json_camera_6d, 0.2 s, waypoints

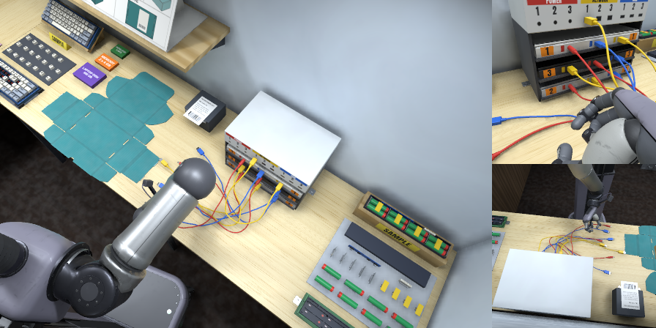R -200 76 1095, -11 -34 93, 99 -3 11, 11, tips 14 22 90, 15 54 91, 6 37 62, -8 34 55. Base. Camera 1130, 5 -45 -89
{"arm": {"position": [-0.200, 0.076, 1.095], "rotation": [0.012, -0.940, -0.341, 0.994, -0.027, 0.108], "gripper": 0.011, "thumb": [0.014, 0.022, 0.090], "index": [0.015, 0.054, 0.091], "middle": [0.006, 0.037, 0.062], "ring": [-0.008, 0.034, 0.055]}, "base": [0.000, 0.000, 0.000]}

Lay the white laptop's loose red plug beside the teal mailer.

{"arm": {"position": [-0.244, 0.096, 1.107], "rotation": [-0.143, -0.951, -0.273, 0.963, -0.198, 0.185], "gripper": 0.007, "thumb": [0.014, 0.024, 0.090], "index": [0.015, 0.054, 0.091], "middle": [0.005, 0.037, 0.062], "ring": [-0.008, 0.034, 0.055]}, "base": [0.000, 0.000, 0.000]}
